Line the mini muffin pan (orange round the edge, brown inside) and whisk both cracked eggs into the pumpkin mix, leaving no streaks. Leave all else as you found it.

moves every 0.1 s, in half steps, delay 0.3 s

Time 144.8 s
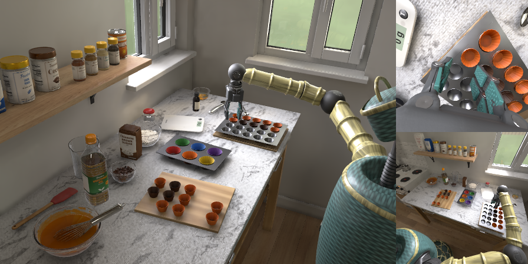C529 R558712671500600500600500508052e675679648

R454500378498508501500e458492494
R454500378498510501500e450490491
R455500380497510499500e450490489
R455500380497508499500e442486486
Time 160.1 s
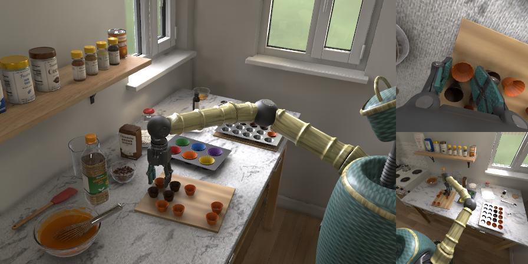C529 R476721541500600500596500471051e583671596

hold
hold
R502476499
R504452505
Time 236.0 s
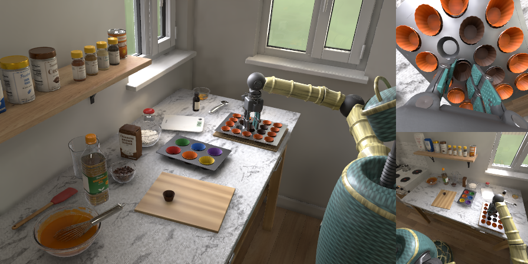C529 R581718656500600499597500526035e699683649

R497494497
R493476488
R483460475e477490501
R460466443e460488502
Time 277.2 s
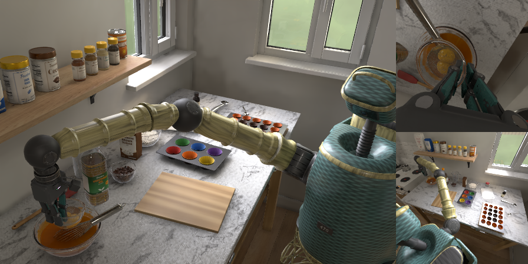C529 R409690450499600507464506407010e500642526

hold
hold
hold
hold
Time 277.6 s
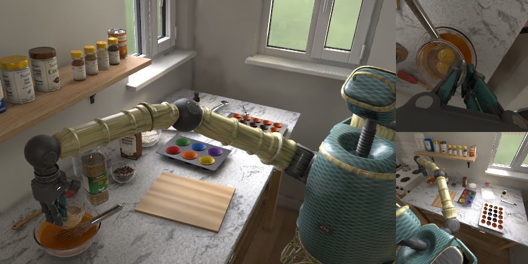C529 R410690450499600507464506407010e500642526

hold
hold
hold
hold
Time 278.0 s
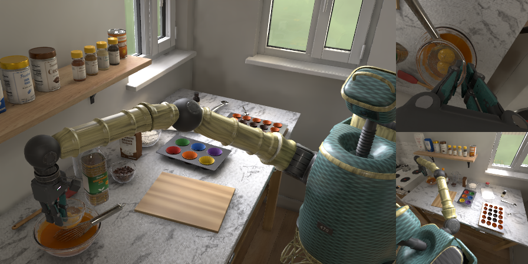C529 R410690450499600507464506407010e500642526

hold
hold
hold
hold
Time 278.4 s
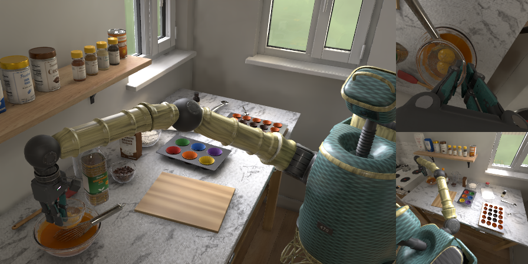C529 R410690450499600507464506407010e500642526

hold
hold
hold
hold
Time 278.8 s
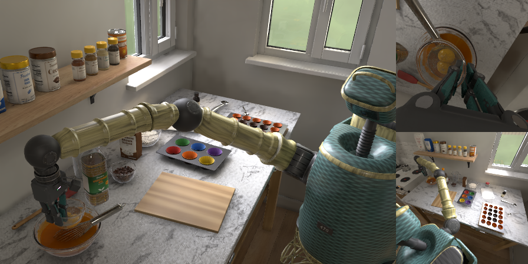C529 R410690450499600507464506407010e500642526

hold
hold
hold
hold
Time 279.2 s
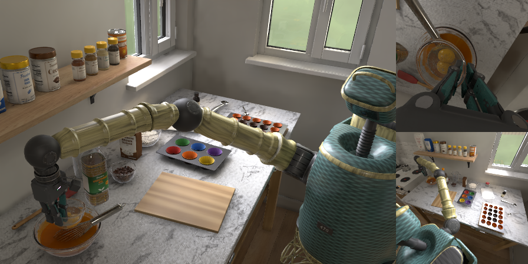C529 R410690450499600507464506407010e500642526

hold
hold
hold
hold
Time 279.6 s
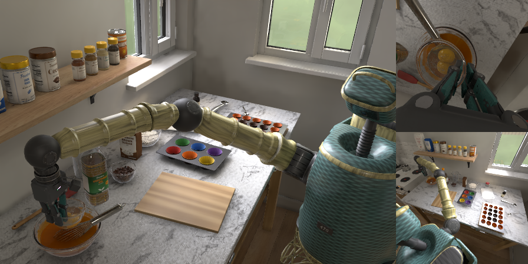C529 R410690450499600507464506407010e500642526

hold
Re504494494
Re512486486
Re515480480
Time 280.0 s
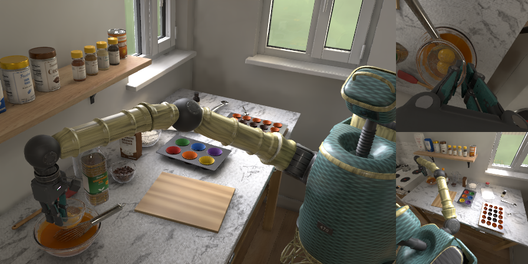C529 R410690450499600507464506407010e500642526

Re517478479
R502494499500500500500e517478479
R503496501e518480477
Re516482478
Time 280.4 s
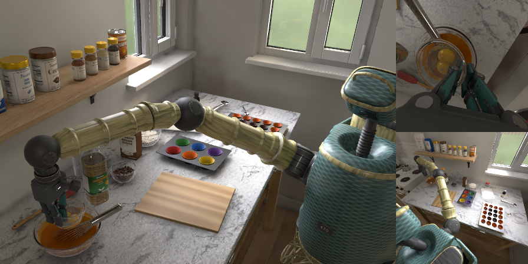C529 R410690450499600507464506407010e502639524

R502496499
hold
hold
hold
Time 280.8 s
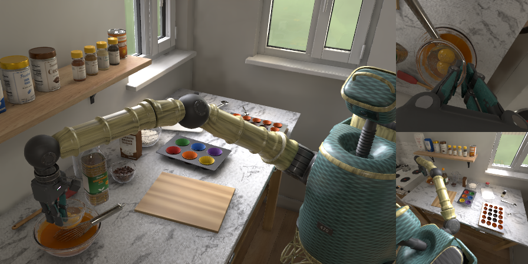C529 R410690450499600507464506407010e506635520

hold
hold
hold
R496494491494500502500
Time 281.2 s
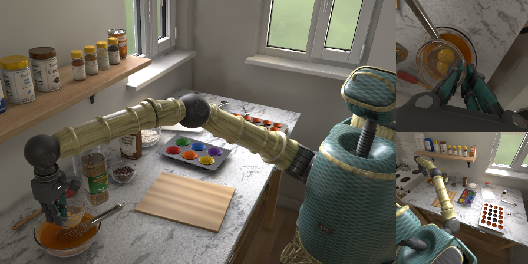C529 R409690450499600507464506407010e506635520

R490490482488500507500
R486486478481500512500e493496540
R485482476474500516500e493488555
R484482479470500517500e499480559
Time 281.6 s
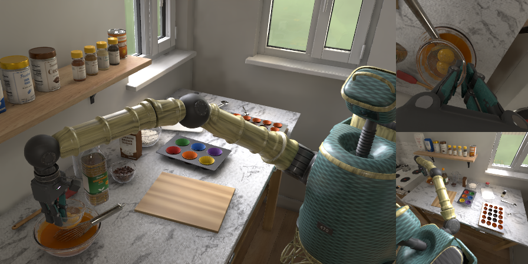C529 R409690450498600505464504407010e506635520

R487482480471500519500
R493482483471500519500
R495482489471500519500
R498484496471500519500
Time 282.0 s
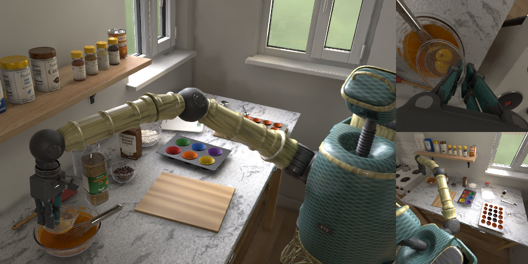C529 R405688445488598488465484408010e505632529

R502484499473500518500
R503484503472500516500
R505486507472500516500
R507490510474500516500
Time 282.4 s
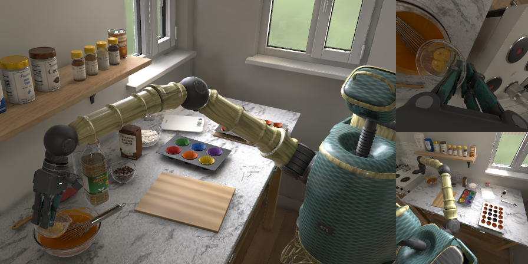C529 R404685442474591467469460414010e506628544

R509490511475500517500
R512488512473500518500
R514490518473500518500
R516492521474500516500
